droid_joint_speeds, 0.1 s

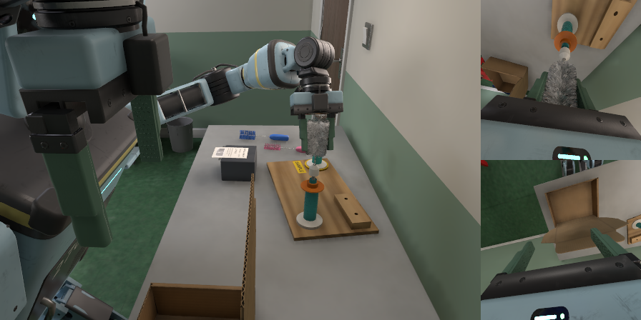R joints 19 139 56 98 -34 107 -132, 353 -249 433, 0 0 -100, 0 100 0, 110. L joints 129 47 -74 83 110 -93 -41, 578 238 238, 6 -43 -90, 99 13 0, 48. Torso joints 337. Base. Camera 470 -476 576, -9 88 -47, 100 9 -2

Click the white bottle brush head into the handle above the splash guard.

[-0.01, 0.01, 0.00, -0.01, 0.00, 0.00, 0.00, 0.00, -0.03, 0.01, 0.00, 0.01, -0.01, 0.02, -0.01, 0.65, 0.000, 0.000, 0.000, 0.00]
